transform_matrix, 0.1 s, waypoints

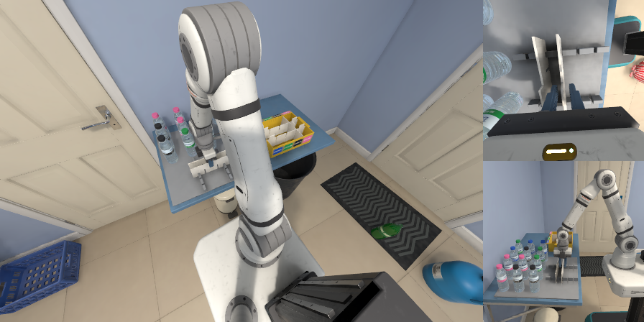R 457 12 79, 1 0 -100, -100 7 -1, 22. Base. Camera -12 113 692, 52 -30 -80, -50 -86 0
matrix: -0.068 -0.998 0.013 0.457 -0.998 0.068 0.001 0.012 -0.002 -0.013 -1.000 0.079; gripper: 0.022
base: 0.000 0.000 0.000

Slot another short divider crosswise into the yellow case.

matrix: -0.068 -0.998 0.014 0.457 -0.998 0.068 0.001 0.012 -0.002 -0.013 -1.000 0.080; gripper: 0.000
